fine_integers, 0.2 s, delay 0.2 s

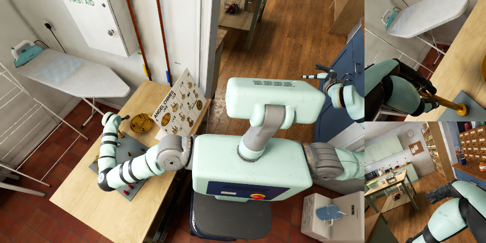R 436 -323 1302, 71 60 -37, 65 -76 3, 81, tips 13 -10 103, 18 89 104, 3 90 105. L 271 652 993, 0 0 -100, -60 -80 0, 5, tips 13 -29 105, 20 -47 106, 5 -47 106. Base. Camera -234 143 1871, 54 11 -83, 11 -99 -6
43551,-32297,130150,-21810,-8317,-14982,8060,1260,-1033,10330,1784,8897,10428,338,8962,10529,27052,65209,99314,-29806,9855,21,515,1317,-2925,10465,1991,-4685,10591,484,-4715,10576,0,0,0

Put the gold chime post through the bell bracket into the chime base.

43545,-32309,130153,-21810,-8321,-14985,8060,1258,-1031,10331,1784,8896,10429,337,8961,10529,27762,64669,105086,-30305,8156,12,0,1361,-3511,10311,1926,-4469,10518,472,-4352,10429,9,-2,-3
